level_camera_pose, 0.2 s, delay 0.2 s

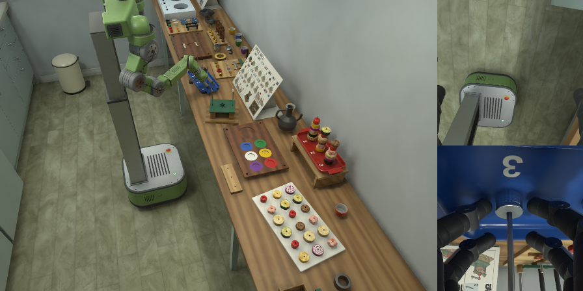R -61 1257 1831, 48 83 29, -51 -1 86, 31, tips 19 -23 147, 18 23 147, -18 23 147, -18 -23 146. L -631 1133 2401, 0 100 0, 92 0 38, 126, tips 18 74 147, 18 -74 147, -18 -74 147, -18 74 147. Base. Camera 2141, 0 71 70, 100 0 0
R485814708548583529449499586031t500500500i500500500m500500500r500500500 L342783850500600500592500538126t500500500i500500500m500500500r500500500 B500500500

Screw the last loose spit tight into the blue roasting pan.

R483814709517582554406498533031t499500500
